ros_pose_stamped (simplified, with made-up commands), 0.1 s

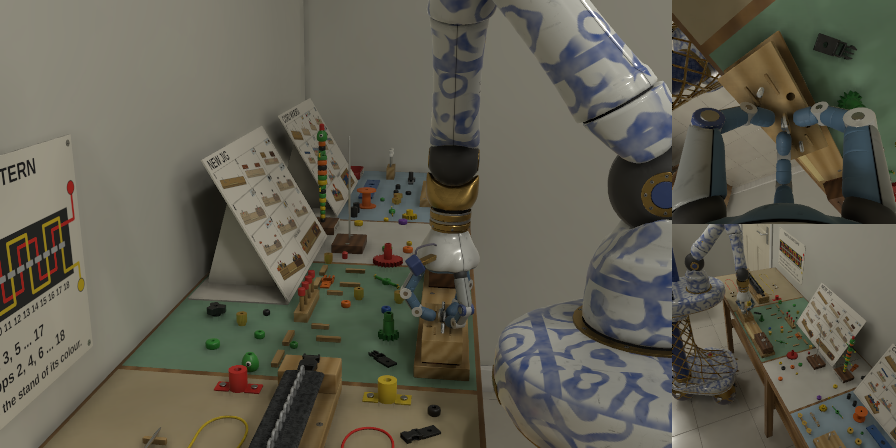R 289 -215 58, 2 -1 -100, 49 -87 2, 24, tips 0 -20 132, 18 10 132, -17 9 132. Base. Camera 294 818 503, 15 -95 -27, -99 -15 -1
pose: {position: {x: 0.2886, y: -0.2149, z: 0.0581}, orientation: {x: 0.967, y: 0.253, z: 0.009, w: 0.009}}
gripper: {position: 0.0235}
thumb: {thumb_x: 0.0000, thumb_y: -0.0198, thumb_z: 0.1319}
index: {index_x: 0.0175, index_y: 0.0100, index_z: 0.1322}
middle: {middle_x: -0.0169, middle_y: 0.0094, middle_z: 0.1322}
base: {forward: 0.0000, left: 0.0000, turn_left: 0.000}

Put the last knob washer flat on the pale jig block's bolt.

pose: {position: {x: 0.2885, y: -0.2148, z: 0.0580}, orientation: {x: 0.967, y: 0.253, z: 0.009, w: 0.009}}
gripper: {position: 0.0268}
thumb: {thumb_x: 0.0000, thumb_y: -0.0228, thumb_z: 0.1329}
index: {index_x: 0.0183, index_y: 0.0104, index_z: 0.1323}
middle: {middle_x: -0.0177, middle_y: 0.0100, middle_z: 0.1323}
base: {forward: 0.0000, left: 0.0001, turn_left: 0.000}
